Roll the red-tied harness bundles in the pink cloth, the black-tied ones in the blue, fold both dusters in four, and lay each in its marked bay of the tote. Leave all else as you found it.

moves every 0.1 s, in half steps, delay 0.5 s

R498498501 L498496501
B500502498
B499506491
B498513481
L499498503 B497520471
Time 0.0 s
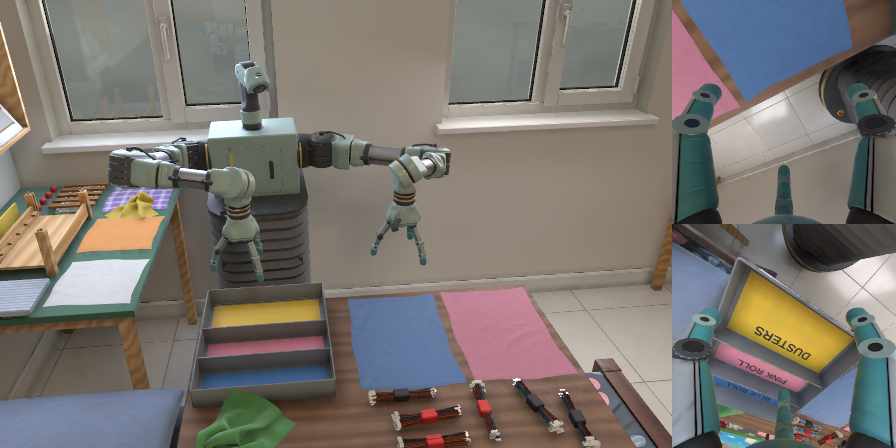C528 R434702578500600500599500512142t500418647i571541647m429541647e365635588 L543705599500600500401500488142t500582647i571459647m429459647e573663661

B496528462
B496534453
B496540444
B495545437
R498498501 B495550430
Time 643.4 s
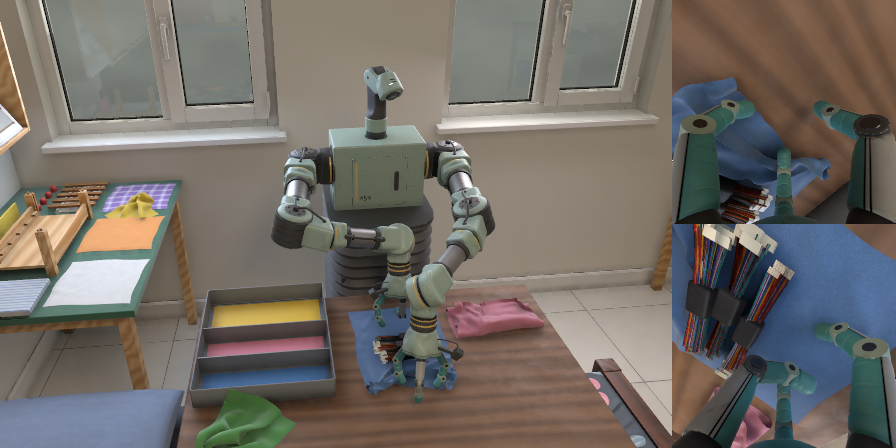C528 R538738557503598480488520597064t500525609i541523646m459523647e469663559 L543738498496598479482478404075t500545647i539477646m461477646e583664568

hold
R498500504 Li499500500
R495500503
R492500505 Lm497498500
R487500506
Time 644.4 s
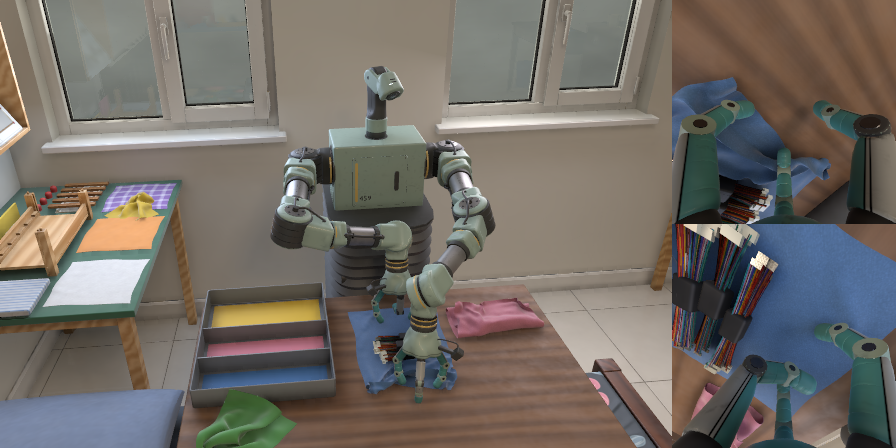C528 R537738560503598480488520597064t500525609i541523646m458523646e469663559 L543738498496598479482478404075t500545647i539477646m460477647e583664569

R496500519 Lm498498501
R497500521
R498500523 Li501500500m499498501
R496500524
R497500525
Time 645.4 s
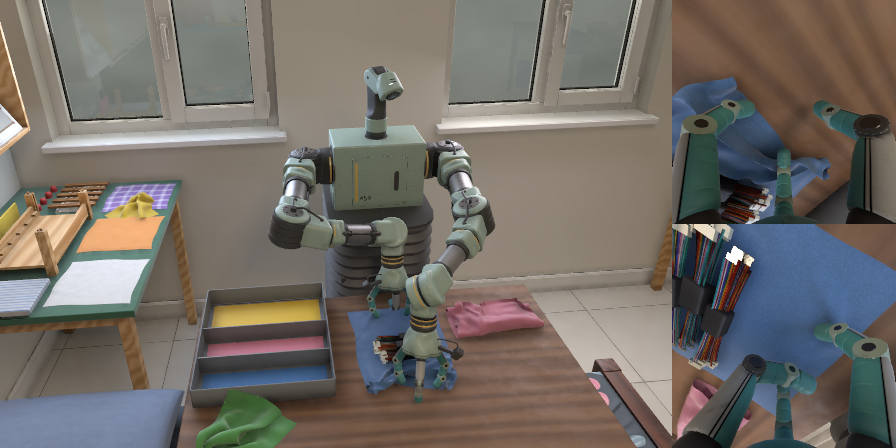C528 R534738566503598480488520597064t500525609i541523646m459523646e468663559 L543738498496598479482478404076t500545647i540477647m460477647e583664568

R496500524
R499500517
Lm500499500
hold
hold
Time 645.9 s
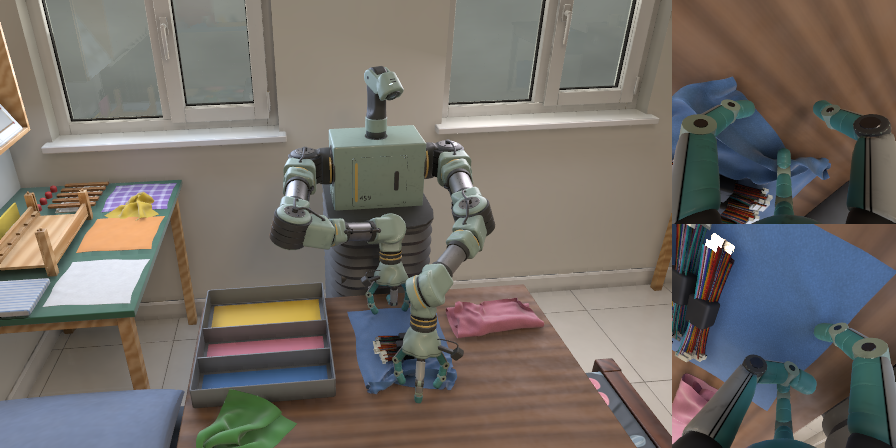C528 R534738571503598480488520597063t500525609i541522646m459523646e469663559 L543738498496598479482478404075t500545647i540477647m460477647e583664568

hold
R499492503t500487517i483492500m517492500 L501494502t500495500i496502500m503502500
R499484503t500451536i480491500m520490500 L501486502t500488500i489506500m510506500
R499472503i479490499m520490499 L501476502t500488500m510506500
R500462500t500463518i494497499m506496499 L500466504i490506500m510506500
R497456499500504500500t500482505i501500500m499500500 L502466506503492501500t500494500i495503500m504502500
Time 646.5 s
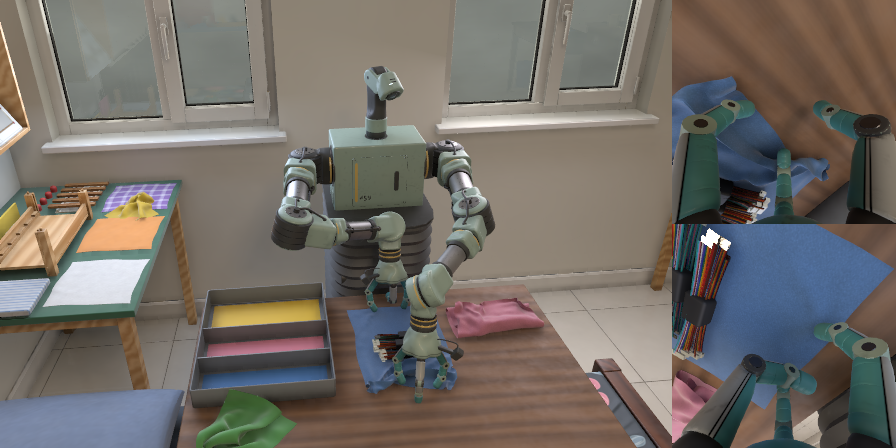C528 R534738573503598480488520597063t500525609i541522646m459523646e469664559 L543738498496598479482478404075t500545647i539477647m460477646e583664568

R496454493503508501500i504502500 L505472508507484500500i496502500m504502500
R487452480506514498500m497502500 L516478511513472501500t500496499i497502499m503502499
R476454463509520499500t500498500m498501500 L527484516515466502500t500493498i492505497m508505498
R464454444508522497500 L540486522517460501500t500500499i499500500m502501500
R459456432508524497500 L546488527519458500500t500502501i502499501
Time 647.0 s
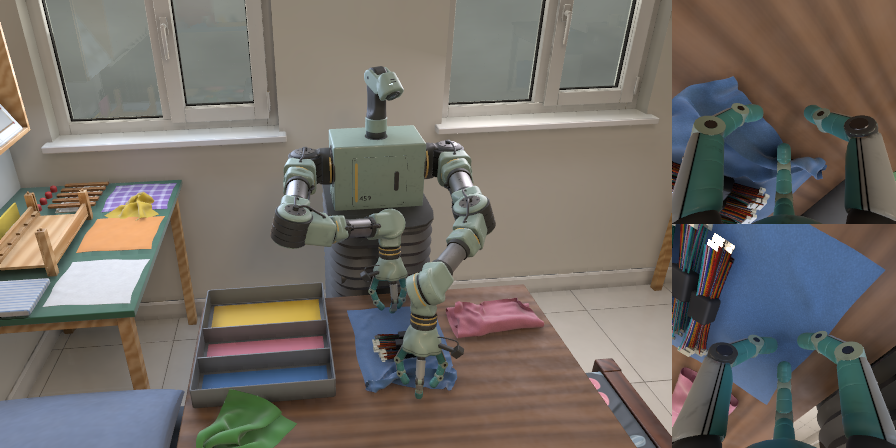C528 R533734573503598480488520597036t500475645i523514646m477513646e469660559 L543734498496598479483478404049t500532647i528484647m471483647e583662568

R453460423508524497500 L550490530520458501500
R452466417509524496500 L547492529520458501500
R454474418509524499500 L541494523517462501500
R457482418509526499500 L533498519514466500500
R462490418509528499500 L526502514510472501500
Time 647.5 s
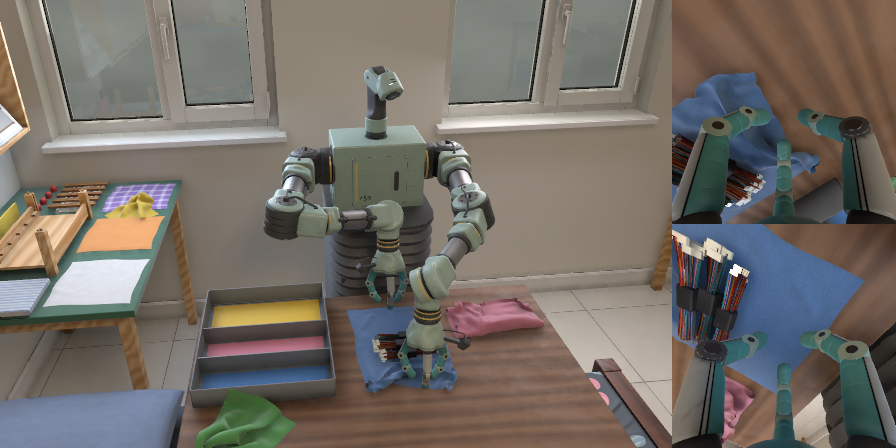C528 R530726567501599484499516599043t500471646i525515646m474515646e461656560 L547732500499599487502487401038t500527646i523487646m476486646e583660568

R462494415508530497500 L520510513506480501500
R466498413506532498500 L518518510503484501500
R468498413506532498500 L514522510500486500500
R474498422506532498500 L513524509500486500500
R477498431507532500500 L510524508500488500500
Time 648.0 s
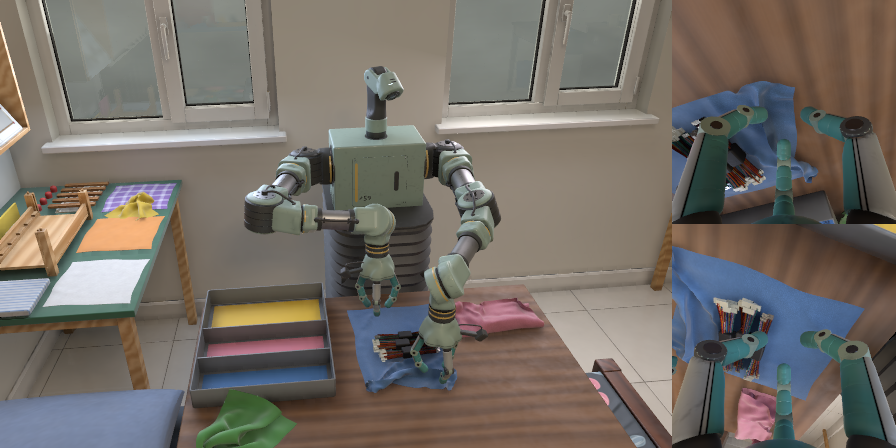C528 R521721551501600490515509598043t500470646i525515646m474515646e451654562 L555731504500600498527498404044t500530647i526485647m475485646e586659569

R483498444504528500500 L506522506500490500500
R490500454504522500500 L503518505
R495502466504518500500 L500514504
R497502473503516501500 L500512504
R499502479503514501500 L500510504
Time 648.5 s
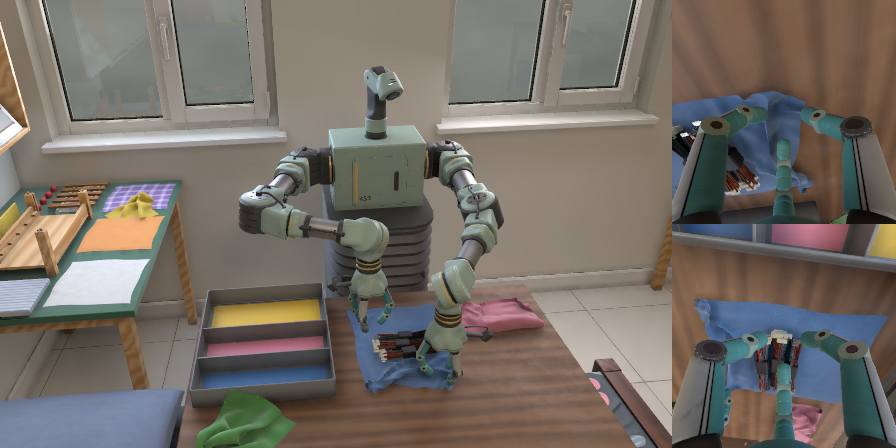C528 R515721535501600496536504593043t500470646i525515646m474515646e449655563 L558735506500600500538500408044t500530647i526485647m475485646e588662569

R500502488501510502500 L500508504
hold
R500500500
R500500500500502500500 Lt500500499
hold
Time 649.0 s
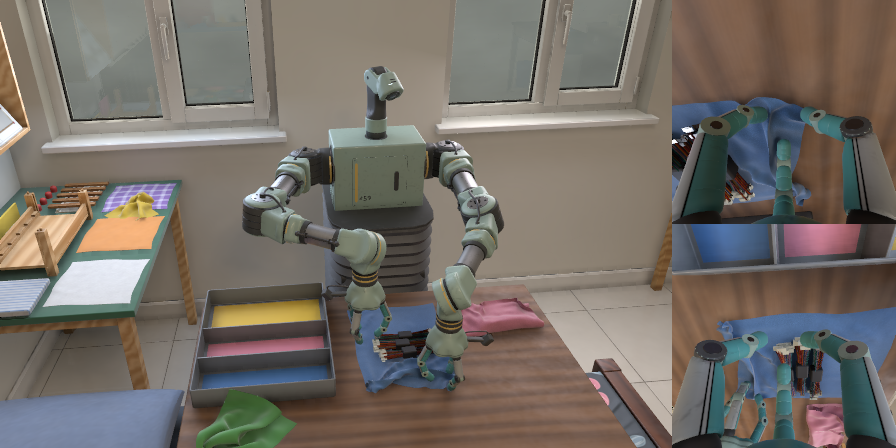C528 R513721526500600499549500587043t500470646i525515646m474515646e452656562 L559739506500600500541500409044t500530647i526485647m475485646e588664569

hold
hold
Lt500496500i496502500m504502500
hold
Li496502500
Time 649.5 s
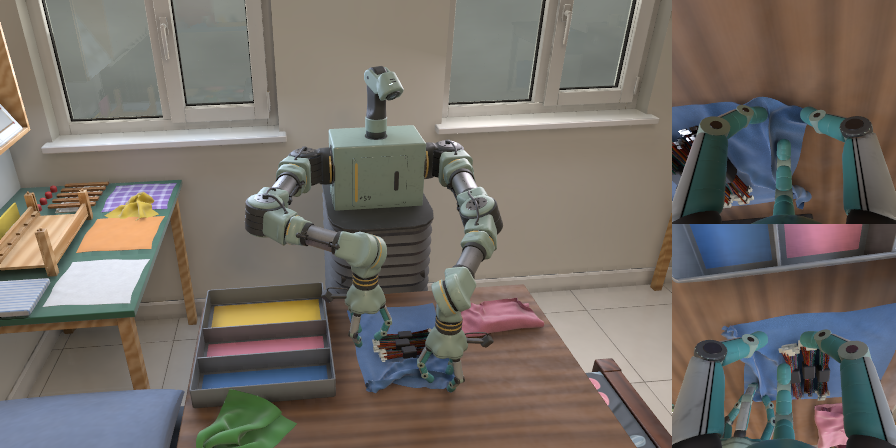C528 R513722525500600500552500585043t500470646i525515646m474515646e453656562 L559739506500600500541500409044t500530646i526485646m475485646e588664569

Lt500496500i496502500m504502500
Li496502500m503502500
Lt500496500m503502500
Lt500496500i496502500m503502500
Lm503502501
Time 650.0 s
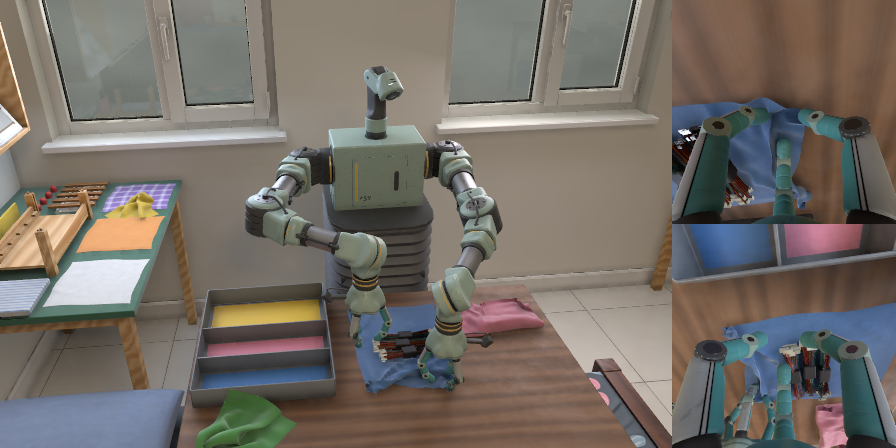C528 R513722525500600500552500585043t500470646i525515646m474515646e453656562 L558739506500600500541500409036t500526646i523487646m478487646e588665569

Lt500496501i497502501m503502501
Lt500496501i497502501m504502501
Lt500496500i496502500m504502500
L503502505t500495500i495503500m505503500
Lt500495500i495503500m505503500
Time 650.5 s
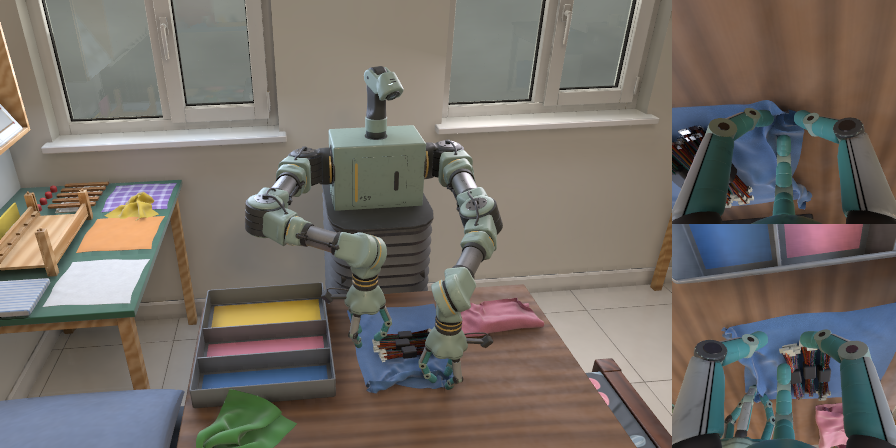C528 R513722525500600500552500585043t500470646i525515646m474515646e453656562 L558739506500600500541500409026t500521646i518490646m482490646e588665569

Lt500495500i496503500m504503500
Lt500495500i495503500m505503500
Lt500495500i495503500m505503500
Lt500495500i495503500m505503500
Lt500494499i494503499m506503499
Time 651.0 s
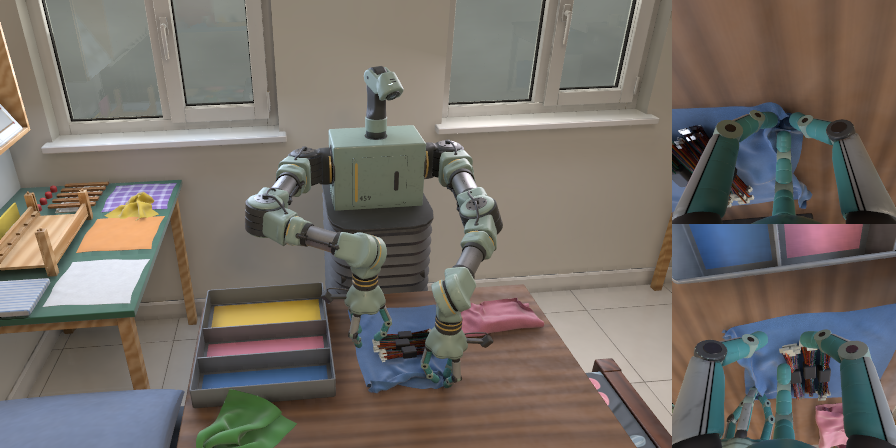C528 R513722525500600500552500585043t500470646i525515646m474515646e453656562 L558739506500600500541500409012t500513647i513493647m488493647e588664569

Lt500493499i498501499m502501499
Lt500496498i495503497m505503497
Lt500491495i488507493m512507493
Lt500487493i483510490m517511490
Lt500485492i481511488m519512488
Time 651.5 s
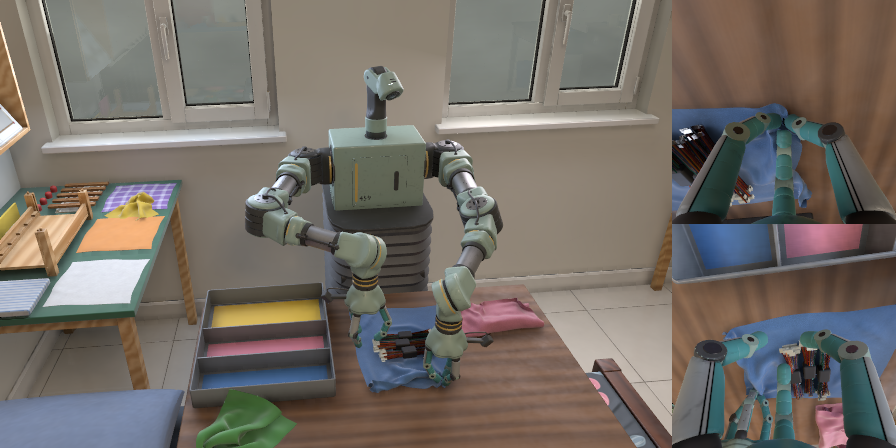C528 R513722525500600500552500585043t500470646i525515646m474515646e453656562 L558739506500600500541500409005t500508648i510494648m491494648e588664569

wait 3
L502500506
L502498506
L504490507
L504482507
L505474508500502500500
L506466510500504500500
L508462512500508500500
L510458512500508500500
L514456515500510500500
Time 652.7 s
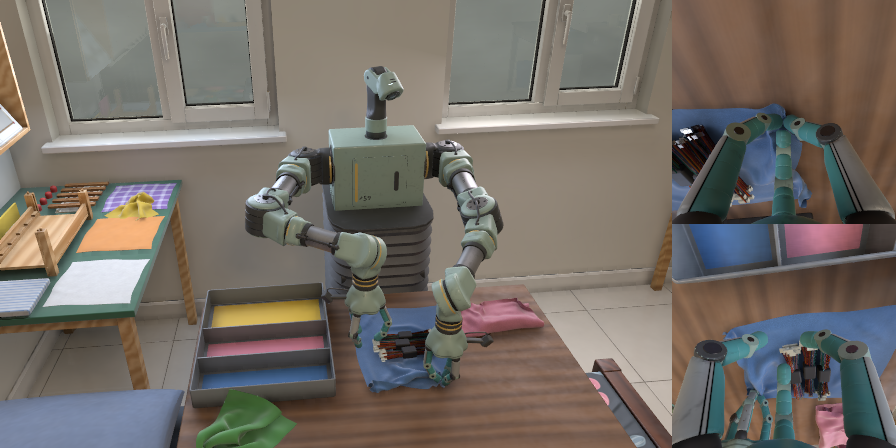C528 R513722525500600500552500585043t500470646i525515646m474515646e453656562 L559739506500600500541500409003t500508648i509495647m492495648e589664569

L515456516500512500500
L515454519500518500500
L515454519500522500500
L511452521500526500500
L512454523500526500500
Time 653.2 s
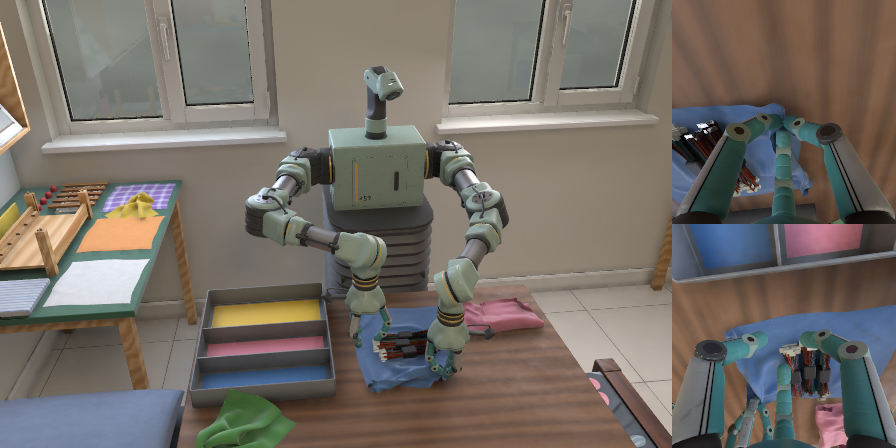C528 R513722525500600500552500585043t500470646i525515646m474515646e453656562 L560732507500600500538500407003t500508648i509495647m492495648e593658569

L510458522500524500500
L507466519500520500500
hold
L503488508
hold
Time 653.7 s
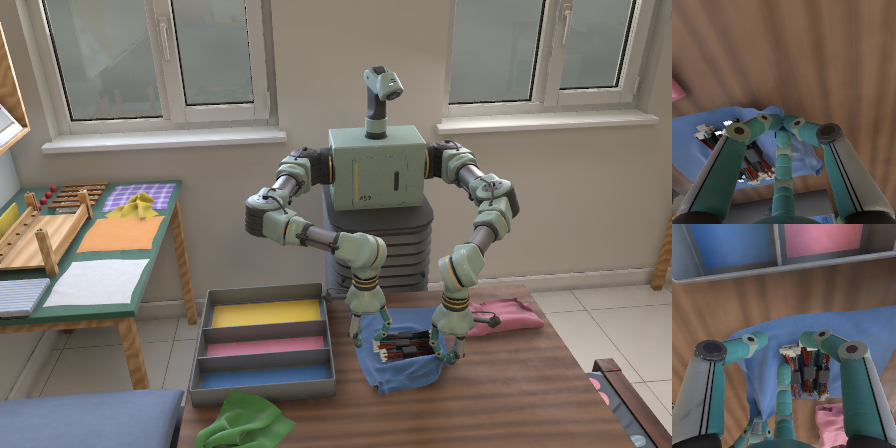C528 R513722525500600500552500585043t500470646i525515646m474515646e453656562 L562723510500600500524500403003t500508648i509495647m492495648e599651571

hold
hold
hold
hold
hold
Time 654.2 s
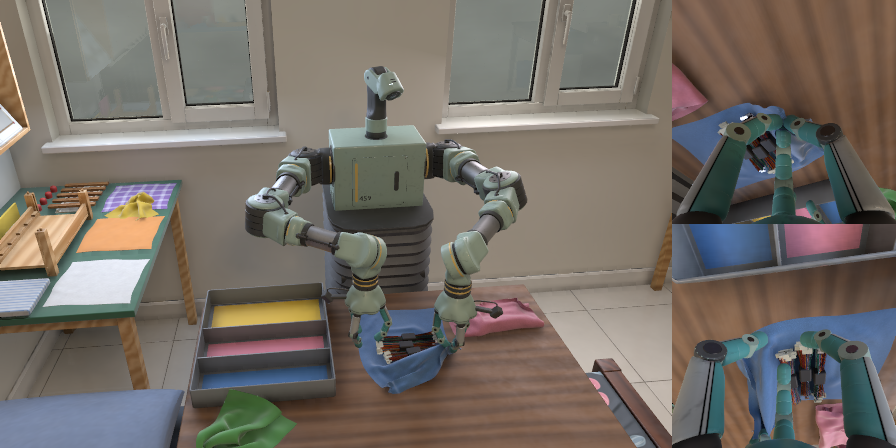C528 R513722525500600500552500585043t500470646i525515646m474515646e453656562 L563720512500600500515500401003t500508648i509495647m492495648e601648571

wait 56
R503496501500498500500
R510498489500494500500t500501500i498498500m503499500 L500496504
R522500474498488501500t500508498i489493496m511494496 L500498507499500503500
R537504455497478502500t500502500i498498500m503499500 L502498511499500506500
R549506440497470502500t500509498i489494496m511493496 L502498515499500510500
R557508433494466502500t500498501i504503502m496502502 L502500515498500511500
R557510433494464502500 L501500516498500511500
R552514440494462502500 L502500515498500511500
R548516448494464502500t500498501 L501500516499500510500
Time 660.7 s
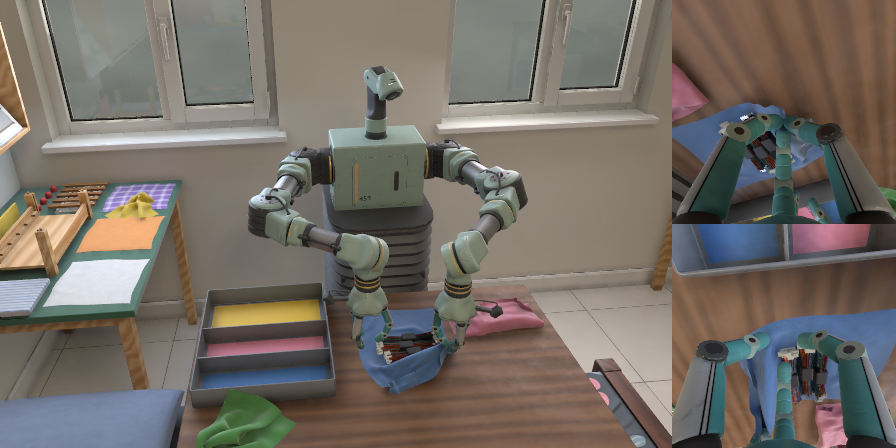C528 R515722521500600500548500588030t500475645i519511644m481511645e457656561 L563720513499600500515500401003t500508648i509495647m492495648e602648572

R542516459494468502500 L502500515500500512500
R539518465494474502500 L501500513500500512500
R537520472496480500500 L501500513500500512500
R534524476496482500500 L500500512498500511500
R530528481497484499500 L501500513499500510500
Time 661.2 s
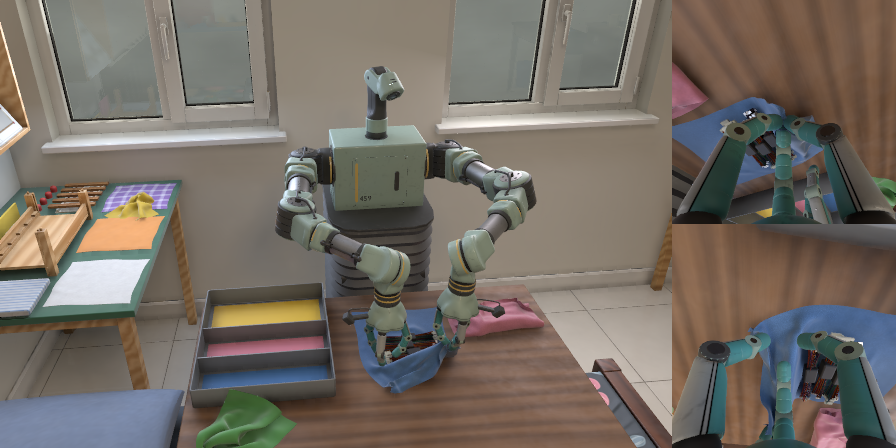C528 R527725508499600497523504597037t500473646i523513646m477513646e475658559 L564720515491600498516500401003t500508648i509495647m492495648e609649573

R526528486497484499500 L500502512498500508500
R521526492497486499500 L500502512498500508500
R514522496497488499500
R507512500 L500498507499500506500
L498498504
